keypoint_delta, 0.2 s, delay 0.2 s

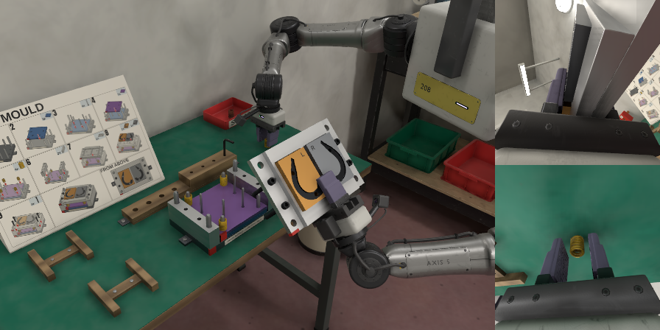R 65 724 1213, 0 100 0, -70 0 71, 30. L 137 507 689, -51 -71 50, -50 71 50, 30. Base. Camera 754, 0 56 83, 100 -1 0

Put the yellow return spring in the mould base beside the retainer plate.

R498500497479501522521501479 L494490500519474484490516513 B500500500
